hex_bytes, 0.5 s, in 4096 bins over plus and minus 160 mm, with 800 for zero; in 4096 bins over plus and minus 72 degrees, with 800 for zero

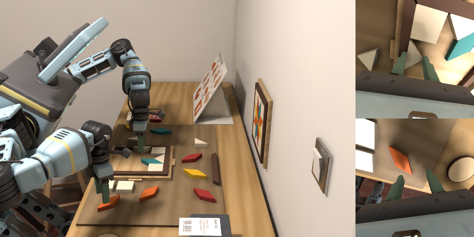R -240 701 1062, 0 100 0, 49 0 -87, 52. L -152 736 1460, -1 100 0, -3 0 -100, 37. Base. Camera 1600, 0 39 92, 100 1 0

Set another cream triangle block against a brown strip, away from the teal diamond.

8008008008008008008638008008007FF7FF80E869800800800
